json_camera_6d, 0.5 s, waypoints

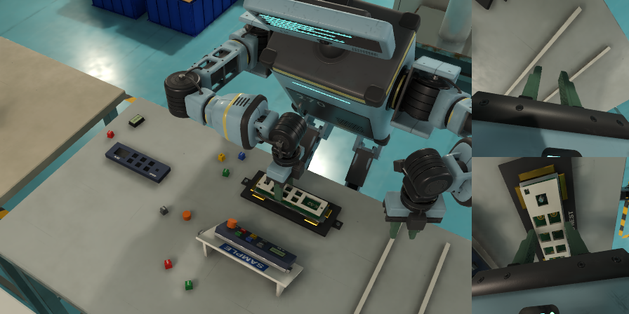R 125 82 1254, 3 67 74, 53 -64 55, 46. L 368 167 1060, 3 66 75, 100 2 -6, 30. Base. Camera 1042, -3 -66 -75
{"right": {"position": [0.125, 0.082, 1.254], "rotation": [-0.845, -0.380, 0.376, 0.534, -0.640, 0.552], "gripper": 0.046}, "left": {"position": [0.368, 0.167, 1.060], "rotation": [0.057, -0.751, 0.658, 0.998, 0.020, -0.063], "gripper": 0.030}, "base": [0.000, 0.000, 0.000]}

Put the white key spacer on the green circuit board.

{"right": {"position": [0.123, 0.087, 1.257], "rotation": [-0.845, -0.388, 0.369, 0.534, -0.645, 0.546], "gripper": 0.036}, "left": {"position": [0.368, 0.167, 1.060], "rotation": [0.057, -0.751, 0.658, 0.998, 0.020, -0.064], "gripper": 0.030}, "base": [0.000, 0.000, 0.000]}
